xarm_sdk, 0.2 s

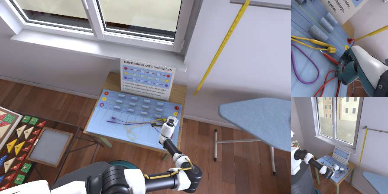R 269 -601 0, -13 -16 -98, 79 -62 0, 0, tips 18 36 106, 19 55 108, 6 45 62, -10 43 56, -22 42 51. Base. Camera -10 -294 1118, 45 -17 -88, -36 -93 -1
arm.set_servo_cartesian([268.7, -600.5, -0.1, 180.0, 11.8, 51.8])
arm.set_gripper_position(0)
arm.move_thumb(17.9, 35.8, 105.7)
arm.move_index(18.7, 54.6, 107.9)
arm.move_middle(6.4, 45.3, 62.3)
arm.move_ring(-10.0, 43.2, 55.9)
arm.move_little(-22.0, 42.2, 51.0)
base.move(0.0, 0.0, 0.0)

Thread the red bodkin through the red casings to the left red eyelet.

arm.set_servo_cartesian([260.5, -608.1, 9.0, 180.0, 11.8, 51.8])
arm.move_thumb(19.7, 49.0, 98.6)
arm.move_index(21.7, 41.9, 100.1)
arm.move_middle(6.5, 45.3, 62.3)
arm.move_ring(-10.2, 43.4, 55.7)
arm.move_little(-21.5, 41.8, 51.0)
